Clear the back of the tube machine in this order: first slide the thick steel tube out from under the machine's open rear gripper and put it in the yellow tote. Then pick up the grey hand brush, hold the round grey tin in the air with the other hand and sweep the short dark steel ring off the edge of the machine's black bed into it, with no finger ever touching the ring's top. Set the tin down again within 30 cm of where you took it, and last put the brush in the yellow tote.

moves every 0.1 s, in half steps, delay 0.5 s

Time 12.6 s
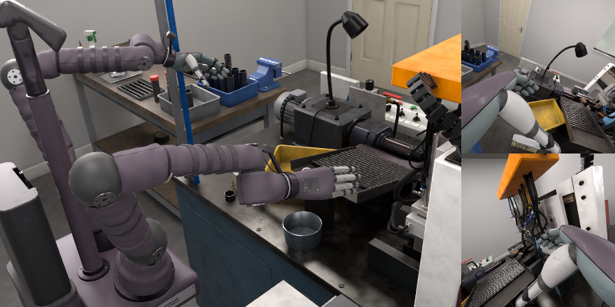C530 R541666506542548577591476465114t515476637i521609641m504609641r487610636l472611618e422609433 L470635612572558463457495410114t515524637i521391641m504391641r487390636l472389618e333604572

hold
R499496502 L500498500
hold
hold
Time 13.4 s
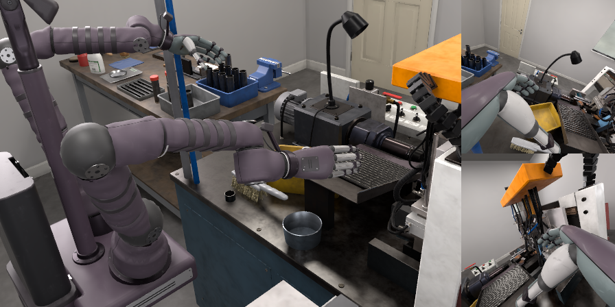C530 R541654506542548577591476465114t515476637i521609641m504609641r487610636l472611618e422598432 L470623612572558463457495410114t515524637i521391641m504391641r487390636l472389618e333592572

Ri502500500m502500500r501441483l499455506
Ri502500500r503431452l503424481
Ri502500500r504453439l506435448 L497498501
Rr503482460l505470443
Rr501497485l503497468
Rr500499493l501502488
R500500500t500505502i500494500m500494500l501501495 L501502498t500495502i500506500m500506500r500506500l501504502
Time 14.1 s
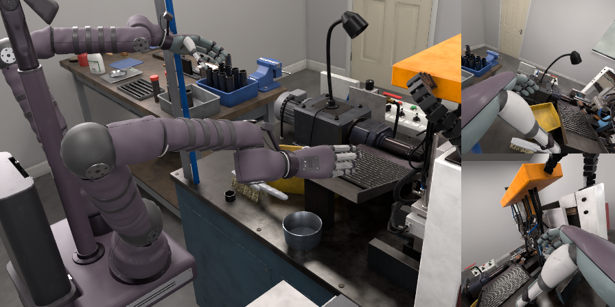C530 R541654506542548577591476465114t515476637i522609641m505609641r488564627l471579627e422598432 L470623612572558463457495410114t515524637i521391641m504391641r487390636l472389618e333592572

R504502505496502495500t500511502i500488500m500488500 L509514491504504497500t500489502i500512500m500512500r500512500l501510503
R512504511490504490500t500511502i500488500m500488500 L521530482507510495500t500489502i500512500m500512500r500512500l500510502
R524510522480506482500t500513501i500488500m500488500l500500499 L538558468512518491500t500487500i500512500m500512500r500512500l500512500
R534514530473508478500t500512500i500488500m500488500 L553578458516526488500t500488500i500512500m500512500r500512500l500510499
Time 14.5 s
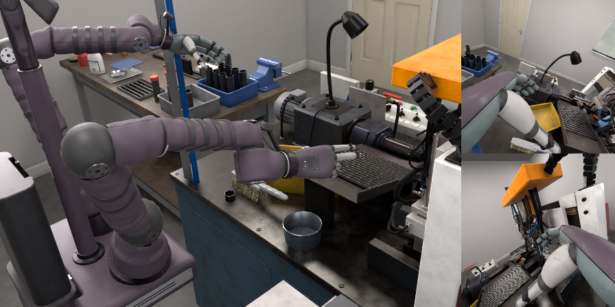C530 R541654506542548577591476465114t515475637i524609641m506609641r491532576l477531567e422598432 L470622612572558463457495410114t515524637i521391641m504391641r487390636l472389618e333592572

R536516531471508477500t500511500i500488500m500488500 L556584456517526486500t500488500i500512500m500512500r500512500l500511500
R532514529476508478500t500509500i500488500m501488500 L552576460516526488500t500488500i500512500m500512500r500512500l500512500
R527512526478506479500t500509500i500494500 L545568463513522489500t500489500i500512500m500512500r500512500l500512500
R527518526476506478500t500511500i499496499m500496499r500501498l500500499 L548572458516524488500t500489500i500512500m500512500r500512500l500512500
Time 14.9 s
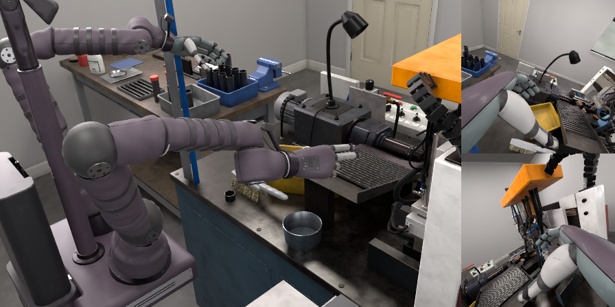C530 R543655507545550574589472465095t515487640i524597641m506597641r491532571l478532563e425597434 L472625610572558462454498411095t515513640i521403641m504403640r488402636l473400621e334591573

R528524529473506474500t500502500i500496500m500495500r500500499l500500501 L554584452518526485500t500492500i500512500m500512500r500512500l500512500
R528536529470502472500t500500499i500496500l500500501 L558596445522530485500t500495500i500505500m500505500r500505500l500505500
R522546526471498470500t500499499r500500501 L553600440523532487500t500496500i500505500m500505500r500505500l500505500
R516556520472494469500t500502500 L545598434526532489500t500495500m500503500l500503500
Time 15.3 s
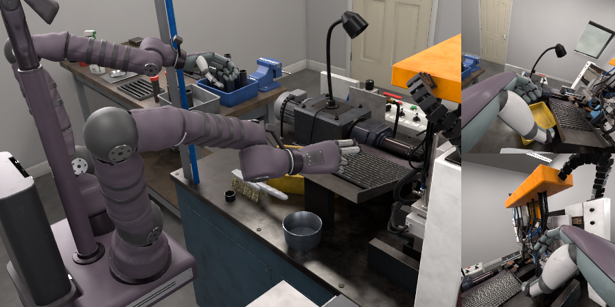C530 R549658511555554564583455467066t515500640i524581641m506582641r491532571l478532563e434593442 L481639603570557457442510419064t515497640i521419641m504418641r488418636l473415621e344589575

R507562515473490469500t500501501i500498500m500498500l500500499 L538596430527532492500t500500499i500504499m500503499
R500570512475484470500t500513500i499492499m500493498r500500497l500500497 L529596427529532493500t500501500i500501500m500501500
R495576509477480471500t500501500i500501500m500501500r500499500l500500499 L521596425530530496500t500494499i500504499m500502499
R491584504477478471500i500503500r500500501l500500501 L512594420531530497500t500499500i500499500m500500501e570528534
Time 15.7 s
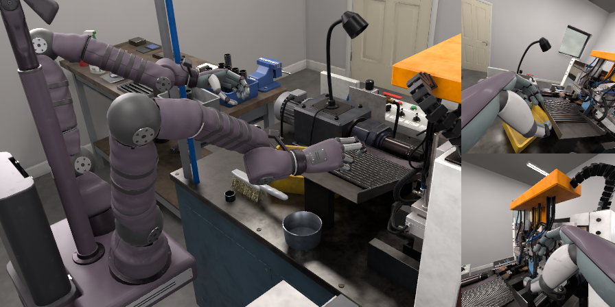C530 R555663515564555554574439473056t515505640i524577641m507576641r491532570l478532563e445591453 L491653595567557452431523432042t515488640i521431641m504430641r488430636l473427621e357590585

R487590502477476471500 L507592417532530499500t500494500i500503500m500502500
R485594499476472473500i500501500 L497592414536530501500t500500501i500498501m500499501
R480598498478470474500 L490592410538528502500
R478600495478468474500e608588566 L484590409539528503500m500499500
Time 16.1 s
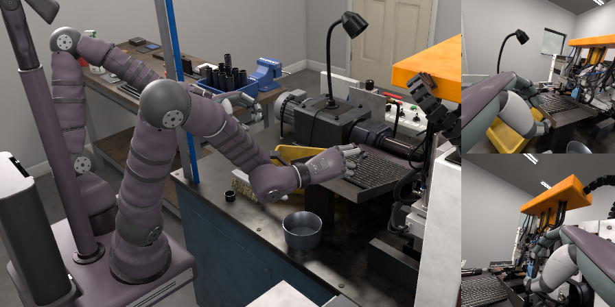C530 R557672518570552549565425487049t515509640i523574640m507573640r491532569l478532562e454592464 L497668585561561449422535448037t515486639i521434640m504433640r488432636l473430621e367593592

R478602495478468474500 L482590408538528505500t500501500
R478602495478468474500 L479590409538526505500
R480602496478468474500e586606518 L480590407537526507500
R490596492480472473500e576600487 L486588413536524506500
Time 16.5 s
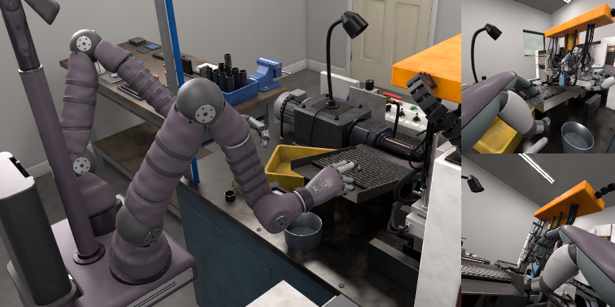C530 R555688518571547553550414509053t515508640i523576640m507576641r491532570l478532563e475603480 L498687569552571453414544473032t515481640i521435641m504434641r488432636l473430621e382598596

R508586490484476475500e564592462 L496584420534522505500
R534570489487486474500e553580449 L512580436526518503500
R556556490490494476500e542572443 L530574453517512502500
R571544491489504478500e530558441 L539558471
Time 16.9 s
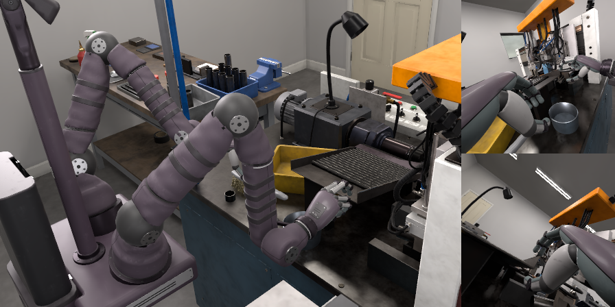C530 R552704518568545558536410527053t515508640i523576640m507576641r491532570l478532563e488615488 L495701556544581461411545494034t515482640i521434641m504434641r488432636l473430621e391599593

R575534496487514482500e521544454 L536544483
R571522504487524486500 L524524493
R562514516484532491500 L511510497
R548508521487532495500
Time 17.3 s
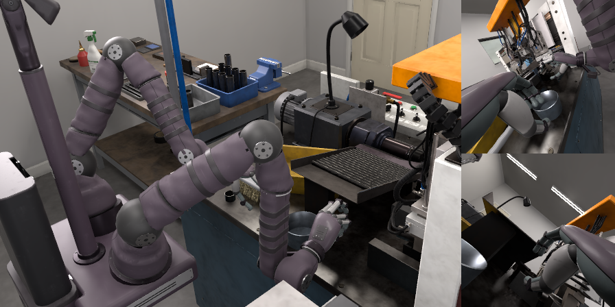C530 R555720517566540563515410541053t515508640i523576640m507576641r491532570l478532563e501634482 L495718542537589473410542516034t515483640i521434641m504434641r488433636l473430621e409604583

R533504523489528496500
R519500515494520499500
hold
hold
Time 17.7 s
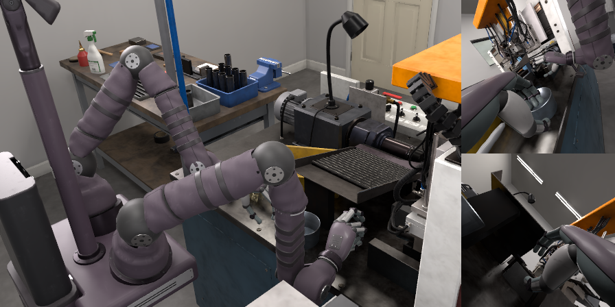C530 R566726516574537557509411545053t515508640i523576640m507576641r491532570l478532563e504639476 L501725539536590475410541518034t515483640i521434641m504434641r488433636l473430621e416609582

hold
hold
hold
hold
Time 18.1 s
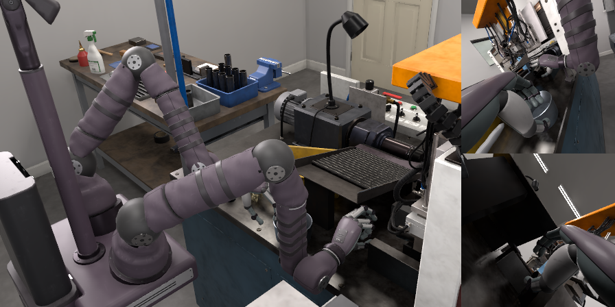C530 R574727518583538542515414549053t515508640i523576640m507576641r491532570l478532563e504639480 L501726539536590475411541518034t515483640i521434641m504434641r488433636l473430621e416609582

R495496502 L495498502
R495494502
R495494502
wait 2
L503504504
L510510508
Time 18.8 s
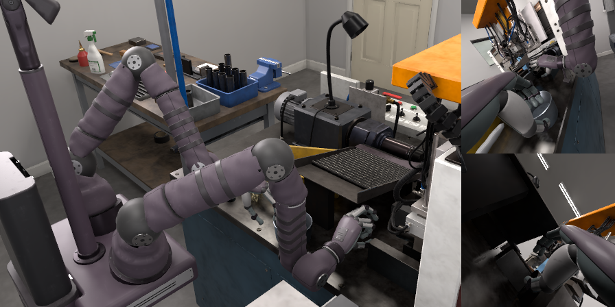C530 R574727518583538540516414549053t515508640i523576640m507576641r491532570l478532563e504639481 L501726539536590475411541518034t515483640i521434641m504434641r488433636l473430621e416609582

L519522511502502501500
L526530512
L522536510
L515536506t500494500i500506500m500505500r500505500l500505500
L508530502
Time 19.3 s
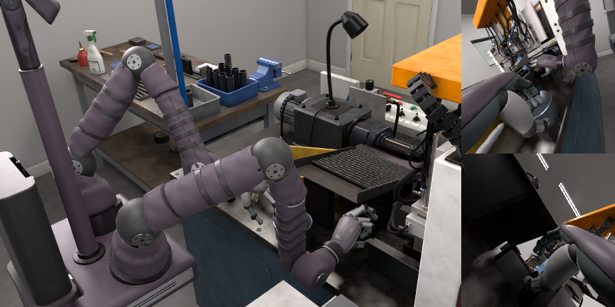C530 R574727519583538540516414549053t515508640i523576640m507576641r491532570l478532563e504638481 L501726539536590475411541518034t515483640i521434641m504434641r488433636l473430621e417610582

L504520500m500505500r500505500l500505500
Lt500492498i500504498m500502499
Lt500499500i500500499m500501500
L497500501t500501500i500499500
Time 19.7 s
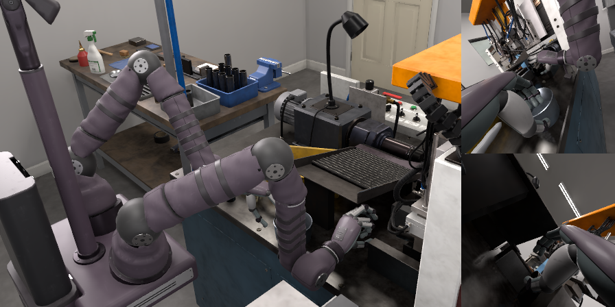C530 R574727519583538540516414549053t515508640i523576640m507576641r491532570l478532563e504638481 L505730541535590475410540519034t515483640i521434641m504434641r488433636l473430621e420613583

Lt500498500i500502501m500504500r500505500l500505500
Lt500496500m500505500
Li500504500m500505500r500505500l500505500
Lt500496500i500505500m500505500r500505500l500505500
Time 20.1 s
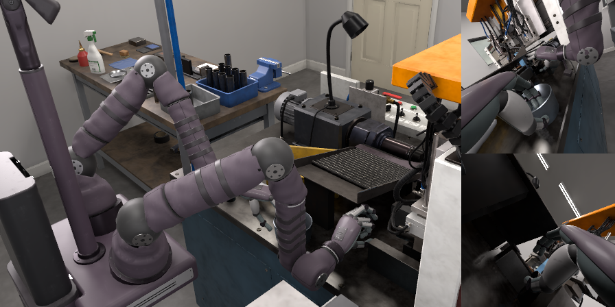C530 R574727519583538540516414549053t515508640i523576640m507576641r491532570l478532563e504638481 L507735541535590475410540519019t515474639i521441640m504439640r488438636l473436621e424617584

Lt500496500i500505500m500505500r500505500l500505500
Lt500496500i500505500m500505500r500505500l500505500
Lt500501500i500505500m500505500r500505500l500500499
Li500501500m500505500r500505500l500498500
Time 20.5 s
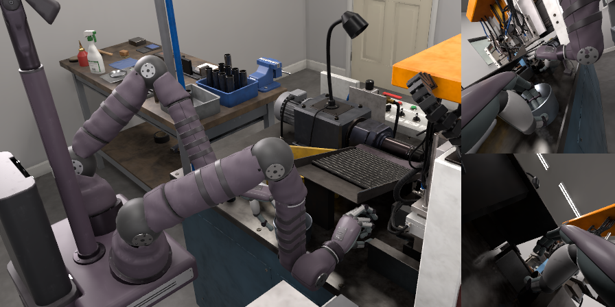C530 R574727519583538540516414549053t515508640i523576640m507576641r491532570l478532563e504638481 L507735541535590475411540519013t515472639i521443640m504444640r488443636l473441621e424617584

Lt500494499i500503499m500501500r500505500l500501500
Lt501482495i499508496m500502498l500501500
Lt501480494i499510496m500502498
Lt501485495l500502499
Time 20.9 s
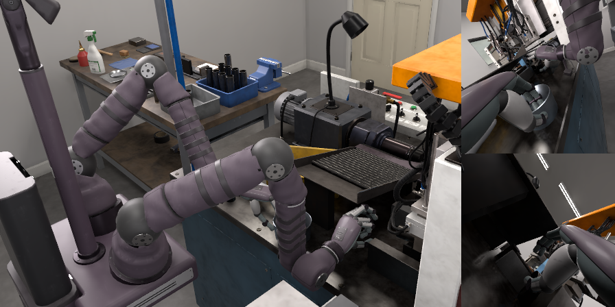C530 R574727519583538540516414549053t515508640i523576640m507576641r491532570l478532563e504638481 L507735541535590475411540519005t515469640i521448641m504450640r487450636l473446621e424617584

Lt501484494i499512494
Lt501481493i498514493m500502499
Lt501480493
Lt500478492i498515493m500503498r500502500
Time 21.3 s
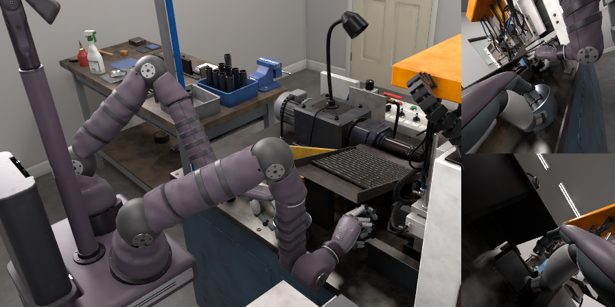C530 R574727519583538540516414549053t515508640i523576640m507576641r491532570l478532563e504638481 L507735541535590475410540519000t516466639i521449641m504454639r487454636l472445621e424617584

Li499516493
L495494502t500477491i499517492m500504498
L492486502r501504498
L485468506t500476491i498518492
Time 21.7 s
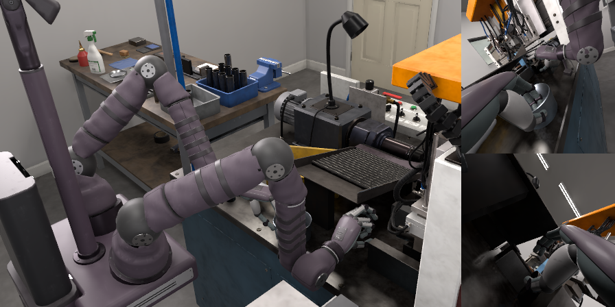C530 R574727519583538540516414549053t515508640i523576640m507576641r491532570l478532563e504638481 L507735541535590475410540519000t516465639i520449640m504455638r487454636l472445621e424617584

L481448510501500503500t500475490
R499498502498502499500 L477422517503504511500i497518491l501502499
R504500505496508498500 L476398523506508522500t500471488i497519490m501504498r501504498
R515504510493516496500 L476380528508510532500t500471487i497520490
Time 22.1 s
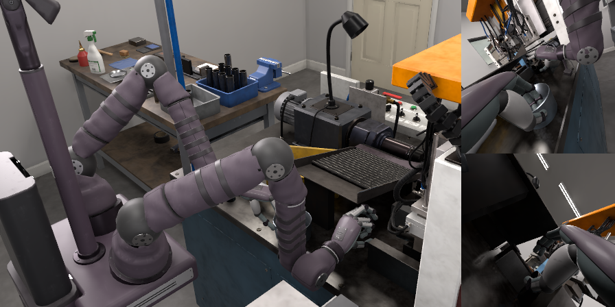C530 R574727519583538540516414549053t515508640i523576640m507576641r491532570l478532563e504638481 L506735541535590475410540519000t516465639i521449641m504455638r487455637l472445620e423617584

R525508516489524496500 L476372530509512537500t500470487i497521489m501505498r501504498l500501500
R533510518487530495500 L468382533509512537500m500505498
R537510516486534497500 L457404536508514532500
R537508516488534498500 L445436538504516523500t497466486i491516492m500503499l500503499
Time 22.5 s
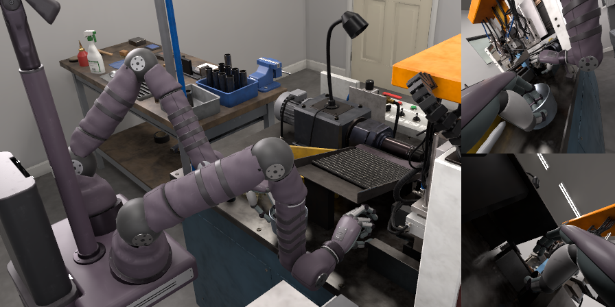C530 R575727519584538539516415550053t515508640i523576640m507576641r491532570l478532563e504638481 L503724543530592476409535521000t517465639i521449641m504456638r488456636l473446620e414608584

R537506511489534499500 L432466540500518512500
R534504509491530500500 L422492542498520504500
R525500505493524501500 L413514541495520497500t499469486i497520489m500504497l501501500
R514500503495516502500 L409530541493520492500
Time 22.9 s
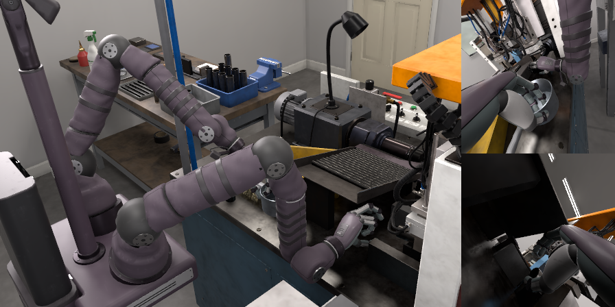C530 R580729520590538523522418552053t515508640i523576640m507576641r491532570l478532563e504640486 L497705549508597479405514529000t519468640i528454640m505458638r488455637l473444621e398598584

R506498501 L402546542492522486500e434542591
L396560544491522484500e431554597
L392570543488522480500e425570603
L389576544486522479500e417588610
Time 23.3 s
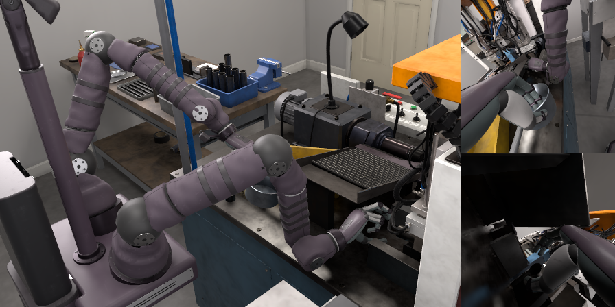C530 R587730521592539504531420552053t515508640i523576640m507576641r491532570l478532563e504641490 L485702556502598479409510539000t517464639i521449641m505456639r488456636l473447620e387599596

R498496499 L388576546485522478500t498470486r501504497l500502499
L391576545487522477500
L396578544488520480500
L409578541490516481500
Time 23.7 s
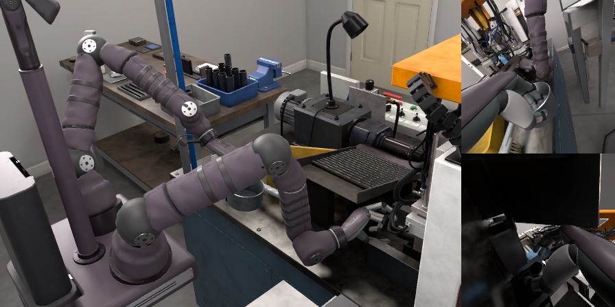C530 R588730521592539500533421552053t515508640i523576640m507576641r491532570l478532563e504641491 L468711563507596474415520550000t518465639i523450641m504456639r488456636l474446621e375607612

L424580538492512486500
L442582535496508491500
L456582531497506496500
L468574526t497470486r500503498l501501500
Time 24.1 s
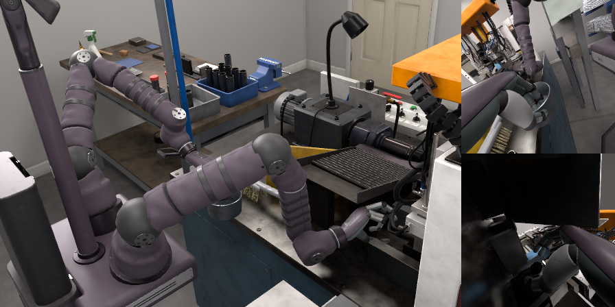C530 R588730521592539500533421552053t515508640i523576640m507576641r491532570l478532563e504641491 L453722569514593466425533557000t518465639i523450641m504456638r488456636l473447620e363620625

L478558520
L486538513
R498498499
hold
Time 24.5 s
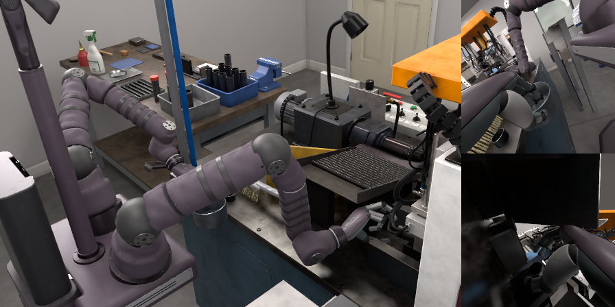C530 R588730521592539500533421552053t515508640i523576640m507576641r491532570l478532563e504641491 L440738576519590460432541560000t518465639i523450641m504456638r488456636l473447620e347641635

L498500499
hold
hold
hold
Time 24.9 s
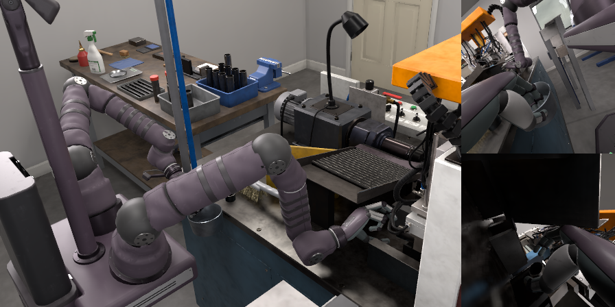C530 R588730521592539500533421552053t515508640i523576640m507576641r491532570l478532563e504641491 L437746579519590460432541561000t517465639i523451641m504456638r488456636l474446621e346647638

hold
R500498496 L499498497t496470487i496521489r501504498l499502499
L500498496
hold
L499498497
hold
Lm500506496l499500500
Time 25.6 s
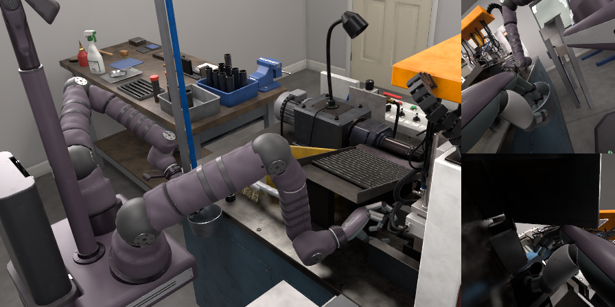C530 R588730521592539500533421552053t515508640i523576640m507576641r491532570l478532563e504641491 L437746579519590460432541561000t517465639i523450641m504456638r488456636l474446621e346647638

hold
R501498498498502499500
R506498497498504499500
R513498493499508497500
R521498491499512497500 Lt497472488m501506497r500502499
